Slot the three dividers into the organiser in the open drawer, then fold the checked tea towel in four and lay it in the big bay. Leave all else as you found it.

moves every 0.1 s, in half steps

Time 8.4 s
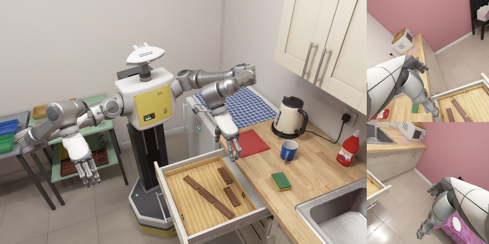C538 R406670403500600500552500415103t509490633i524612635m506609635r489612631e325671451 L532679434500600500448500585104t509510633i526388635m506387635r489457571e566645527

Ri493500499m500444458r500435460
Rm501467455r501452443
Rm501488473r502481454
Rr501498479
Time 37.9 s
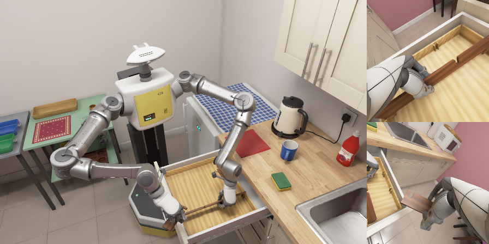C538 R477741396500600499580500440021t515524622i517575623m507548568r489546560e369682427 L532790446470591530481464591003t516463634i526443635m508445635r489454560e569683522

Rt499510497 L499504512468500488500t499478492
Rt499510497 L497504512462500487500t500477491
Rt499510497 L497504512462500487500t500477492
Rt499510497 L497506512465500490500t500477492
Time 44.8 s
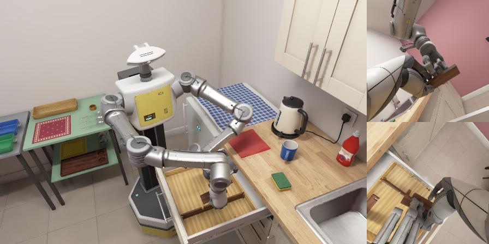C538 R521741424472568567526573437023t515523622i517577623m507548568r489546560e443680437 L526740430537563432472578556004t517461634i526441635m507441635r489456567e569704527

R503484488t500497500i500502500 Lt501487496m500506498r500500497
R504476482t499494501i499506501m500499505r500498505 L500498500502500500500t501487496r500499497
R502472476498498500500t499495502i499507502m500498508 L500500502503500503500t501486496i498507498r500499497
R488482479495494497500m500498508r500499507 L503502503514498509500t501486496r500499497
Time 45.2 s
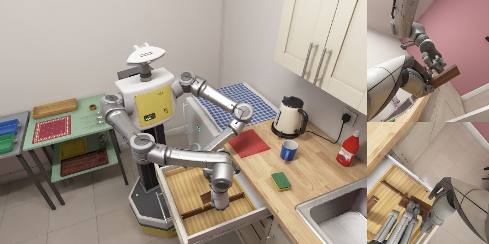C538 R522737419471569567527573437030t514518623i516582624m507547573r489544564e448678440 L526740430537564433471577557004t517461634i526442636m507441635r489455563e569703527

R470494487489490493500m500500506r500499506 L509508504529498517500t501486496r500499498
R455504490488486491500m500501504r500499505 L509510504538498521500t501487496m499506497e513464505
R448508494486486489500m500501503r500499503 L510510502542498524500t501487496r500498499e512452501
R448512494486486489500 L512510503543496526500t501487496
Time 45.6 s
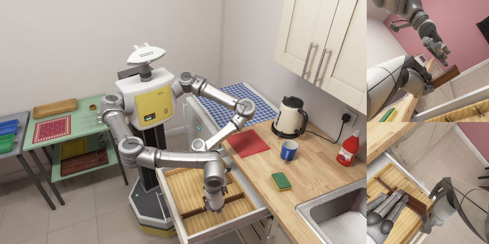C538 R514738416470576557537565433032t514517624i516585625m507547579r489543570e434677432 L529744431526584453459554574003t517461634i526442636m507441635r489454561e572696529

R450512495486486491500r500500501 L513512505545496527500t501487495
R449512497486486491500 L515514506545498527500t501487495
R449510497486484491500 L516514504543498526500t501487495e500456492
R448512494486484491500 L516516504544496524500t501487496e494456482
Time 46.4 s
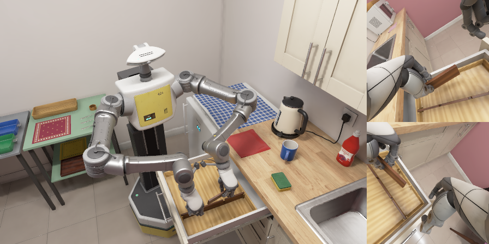C538 R493744412473591531561541433032t514517624i516585625m507547580r489543571e401678424 L535753434488598518448478583003t517461634i526442636m507441635r489453560e571681524

R452512495490488490500 L513516513521472517500t500487496
R454512495490490490500 L513518515512462511500t500487496
R457510498490492490500 L512518517504454507500t500487496
R457510498492492490500 L512516519501450506500t500487496e501512502
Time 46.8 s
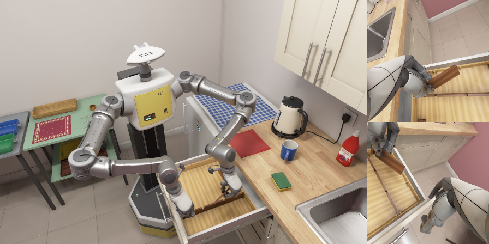C538 R483747410478595521570530435032t514517624i516585625m507547580r489543571e386681424 L537757437472593523431464563003t517461634i526442636m507441635r489453560e570683523

R456510496492490490500 L512516519501450504500t500487496
R456510496491490488500 L512518519503450505500t500487496
R456512496493492488500 L510518519503448505500t500487496
R456512496492492490500 L510516519501448504500t500487496
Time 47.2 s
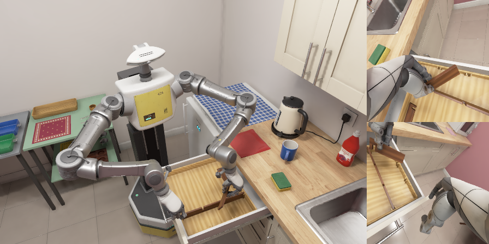C538 R473750409486598513576520439032t514517624i516585625m507547580r489543571e372683426 L539761440462592511414460531004t517461634i526442636m507441635r489453560e571686525

R456512496490492490500 L510516519501450506500t500487496
R456512496491492488500 L510516521503450507500t500487496e501514504
R458512496493492488500 L510518521503450505500t500487496e500512502
R458512496492492490500 L508518518503452505500t500487496
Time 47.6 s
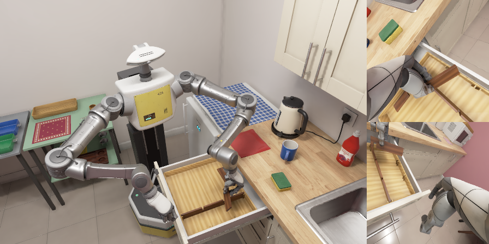C538 R465753407493600506581510442032t514517624i516585625m507547580r489543571e359685430 L541764443456590497410456500003t517461634i526442636m507441635r489453560e572689527

R460512497492492490500 L508520518501454504500t500487496
R469508499494492492500 L507532514501464504500t500487496m500505498
R480504499495496495500 L506544512501478502500t500487496
L503544507500488502500t500487496
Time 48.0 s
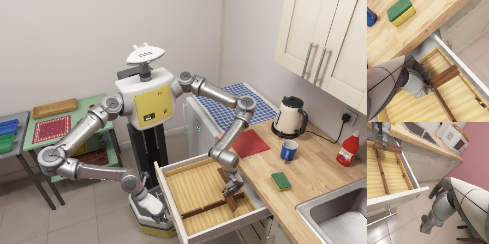C538 R458755406499600501585501447032t514517624i516585625m507547580r489543571e350686434 L542771446456589485416454472004t517461634i526442636m507441635r489453560e572695528

L501536504t499487496
L501520502500500500500t499487496
R499498504 Lt499487496
Lt499487496
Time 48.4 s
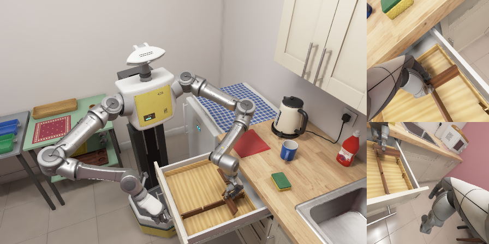C538 R457756405500600500584500447032t514517624i516585625m507547580r489543571e350686434 L543778446456588484417453469004t517461634i526442636m507441635r489453560e571698528

R500498502 Lt499487496
L500498502t499487496
Lt499487496
Lt499487496
R503498503 L501498504t499487496
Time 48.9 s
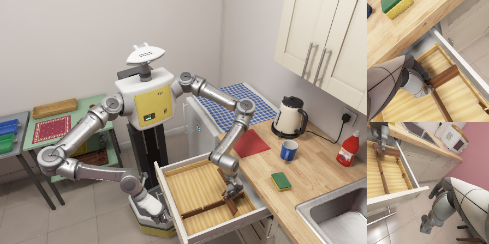C538 R457756405500600500584500446032t514517624i516585625m507547580r489543571e350686434 L542778446456588484417453469004t517461634i526442636m507441635r489453560e571698528

R505498505 L503498505t499487496
Lt499487496
Lt499487496
R500498502 L500498502t499487496
Lt499487496
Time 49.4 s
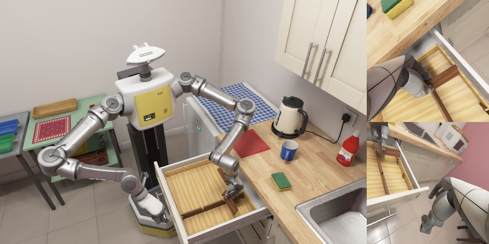C538 R458756406500600500584500446032t514517624i516585625m507547580r489543571e350686434 L543778446456588484417453470004t517461634i526441636m507441635r489453560e572698529

L500502502500500498500t499487496
L501506502499498498500t499487496
L501510502499496496500t499487496
L503512505t499487496
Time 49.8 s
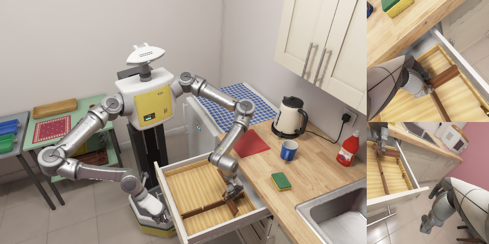C538 R458756406500600500584500446032t514517624i516585625m507547580r489543571e350686434 L543779446458589483417455468004t517461634i526441636m507441635r489453560e571699528

L501514502t499487496
L501518502499500498500t499487496
L501518502t499487495e494506492
Re505492497 L500514502500500498500t499487495
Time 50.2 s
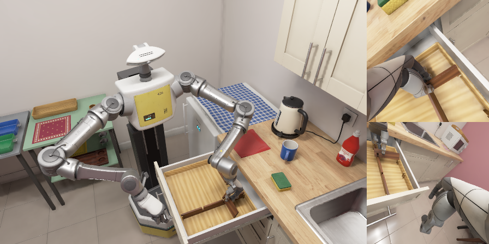C538 R458756406500600500584500446032t514517624i516585625m507547580r489543571e350686434 L543783446460590483416456468003t517461634i526441636m507441635r489453560e570701528

L496508499505500489500t499487496
L492502500509500478500t499487496
L488498497511500470500t499487496
L486498497512500466500t499487496
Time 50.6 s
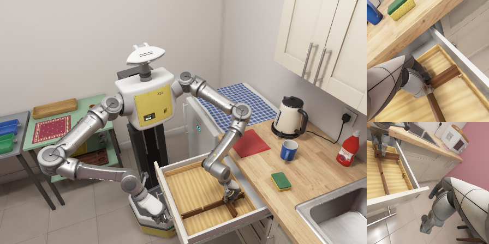C538 R458756406500600500584501446032t514517624i516585625m507547580r489543571e350685433 L542785445476597489410474466004t517461634i526441636m507441635r489453560e565701521

L484498496512500464500t499487496
L486498497512500466500t499487496
L488498497509500469500t499487496
L492498500507500477500t499487496
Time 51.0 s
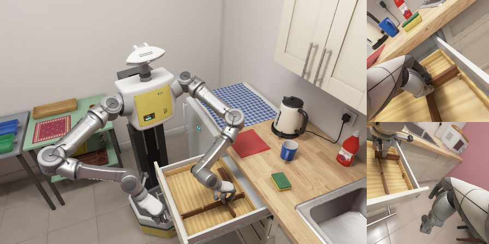C538 R458756405500600500584501446032t514517624i516585625m507547580r489543571e350685433 L541785445498600497406497465004t517461634i526441636m507441635r489453560e555701511

L496498501505500487500t498487496
Lt498487496
Lt498487496
Lt498487496
L499500504t498487495
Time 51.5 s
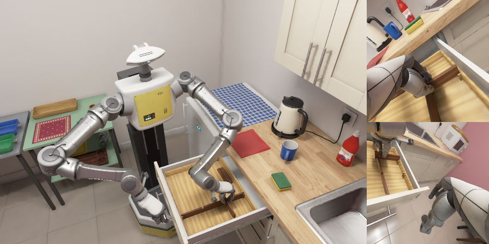C538 R458756406500600500584500446032t514517624i516585625m507547580r489543571e350685433 L540785445504600499406503465004t517461634i526442636m507441635r489453560e552702508

L499504504t498487495
L500508502t498487496
L501510502t498487496
L501512502t498487496
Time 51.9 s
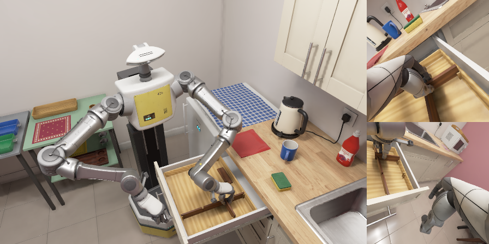C538 R458756406500600500584500446032t514517624i516585625m507547580r489543571e350685433 L540787444504600499406503465004t517461634i526442636m507441635r489453560e552703508

L501510502t498487496e493500494
L501504502t498487496e495498495
L500502502t498487496
L500504502498498500500t498487496
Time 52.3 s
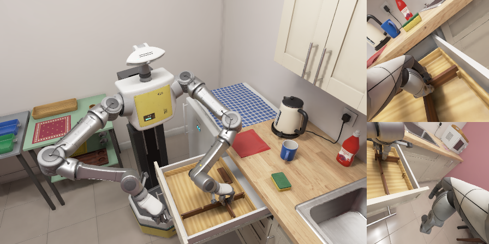C538 R458756406500600500584500446032t514517624i516585625m507547580r489543571e350685433 L540789444504600499406503465004t517461634i526442636m507441635r489453560e551703508

L499510504t498487496
L499516504t498487496
L501518502t498487495
L501514502t498487495
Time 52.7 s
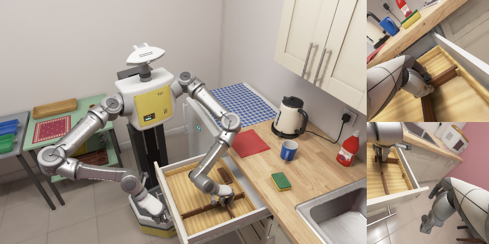C538 R458756406500600500584500446032t514517624i516585625m507547580r489543571e350685433 L540792445504600499407503464003t517461634i526442636m507441635r489453560e550706508

L499508504t498487496
Lt498487496
Lt498487496
Lt498487496
Lt498490497i499505498m499504498
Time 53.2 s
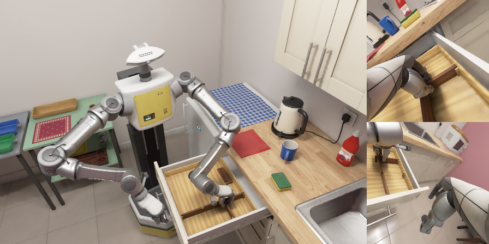C538 R458756406500600500584500446032t514517624i516585625m507547580r489543571e351685433 L540793445504600498407503464004t517461634i526442636m507441635r489453560e550706508

L501502504t499497499i500502499m500501499
Lt500501500i500499500m500499500
L501500502
L500496502i500499500m500499500
L500484502t500501500i500499500m500499500
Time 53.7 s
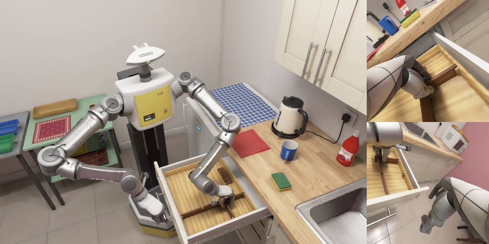C538 R458756405500600500584500446032t514517624i516585625m507547580r489543571e350685433 L540792445504600499407503464007t516463634i526440636m507440635r489453560e550706508

L501468504t500503500i500497500m500497500
R501498504 L501446504500502500500t499507500i499492500m500493500r500502503
R504498507500498500500 L503430503t499509500i500489500m500490500r500503507e515458499
R519502523500494500500 L512426503501506504500t498510500i500488500m500489500r500503507e523448505
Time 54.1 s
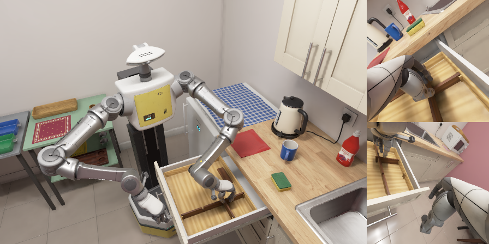C538 R458756406500600500585500447032t514517624i516585625m507547580r489543571e351685433 L541780445504600498406503466024t515471634i526431636m507431635r489456565e553700509

R536506541500490500500 L522426503501514506500t498510499i500489499m500489500r500501506
R552510561500486500500 L534432506500520508500t499506499r500500504
R563512574498484500500 L544436506502526511500t500502500r500500503
R568514579500482500500 L546438506501528513500t500499500i500499500
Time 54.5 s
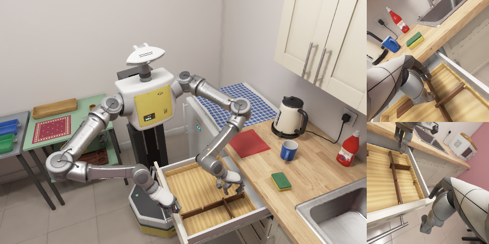C538 R470759420500600500590500457032t514517624i516585625m507547580r489543571e358691431 L548765445496600499402496482040t514478634i525422635m507422635r489456571e563688515

R568516579500482500500 L544438506502526511500
R566514579500482500500 L542438506500526510500t500499500e534450539
R566514579500482500500 L542438504499528512500
R568514579500482498500e576532491 L544438504499528512500
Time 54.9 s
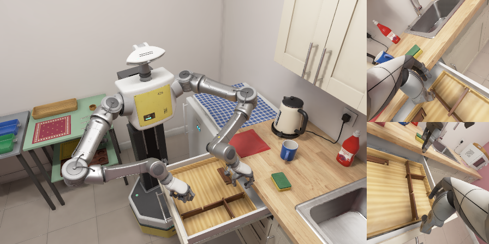C538 R485762437499600500595501470032t514517624i516585625m507547580r489543571e373699428 L557752446488599501401488503039t514477634i525422635m507422635r489456571e572677525

R568516579500482498500e578530493 L544440506500526510500
R568514579500480500500 L544444506502530511500
R566514577500480500500 L544448504502534511500
R564514576500478498500 L544458504502538511500
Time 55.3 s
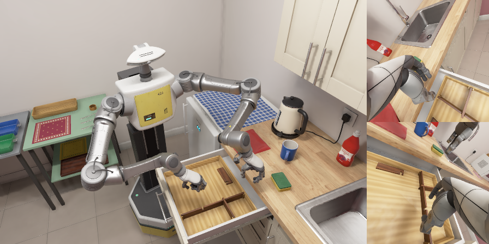C538 R501766454499600500599501485032t514517624i516585625m507547580r489543571e390705427 L567741447481598506406480526039t514477634i525422635m507422635r489456571e577670535

R566514579500476498500 L542466504504544511500
R566514577500478500500 L540468503504546511500
R566514579500478500500e587512516 L541468501503546513500
R564514578500476498500e586508520 L541470501503546513500
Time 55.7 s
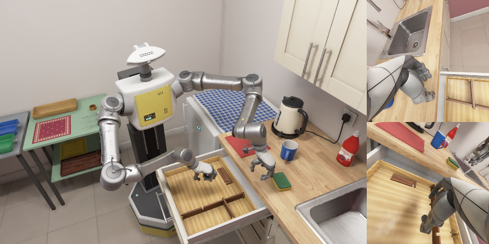C538 R516769471499600500600501503032t514517624i516585625m507547580r489543571e409710430 L576734447475595517423470556039t514477634i525422635m507422635r489456571e581667542

R564514576500476498500e583508523 L540470503502548511500
R564514576500476498500 L538468503502548511500
R562514576500478498500 L538468503502546511500
R556518568500480498500 L534472502502540509500
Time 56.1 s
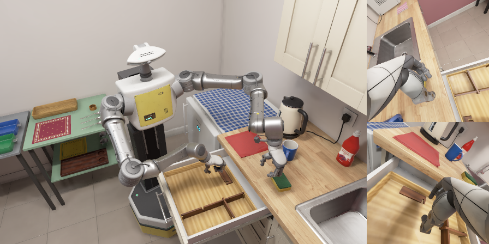C538 R531773488499600500598501520032t514517624i516585625m507547580r489543571e428712436 L586727448475593527450463578039t514477634i525422635m507422635r489456571e581666544

R547528556500482498500 L526476502503534507500
R527542533500490498500 L514484501501522504500
R509554514 L502492500501510502500
R499548504500500498500
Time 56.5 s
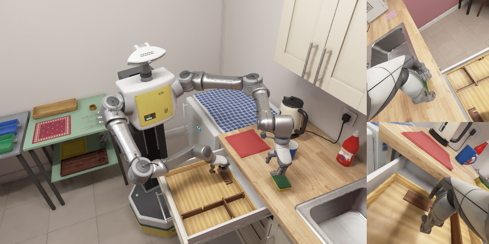C538 R536784494499600500596501527032t514517624i516585625m507547580r489543571e437717443 L589725448475591532463461584039t514477634i525422635m507422635r489456571e580666542

R496532499 L496496501
R496516501
hold
hold
